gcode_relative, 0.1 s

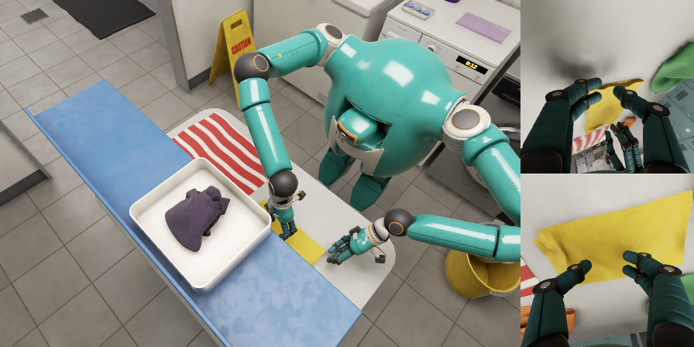R 490 2 882, 1 4 -100, 18 98 4, 44, tips 0 -31 145, 12 30 147, -12 30 146. L 438 179 862, 45 -33 -83, 89 17 41, 16, tips 0 17 146, 12 -16 147, -12 -15 147. Base. Camera 845 239 1809, -41 -37 -83, -70 72 2

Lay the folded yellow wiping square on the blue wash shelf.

T1 G91 G1 X1.1 Y3.9 Z-6.0 A-0.1 B0.3 C1.9 S44.1
T2 G91 G1 X0.0 Y0.0 Z0.0 A0.0 B0.0 C0.0 S15.8
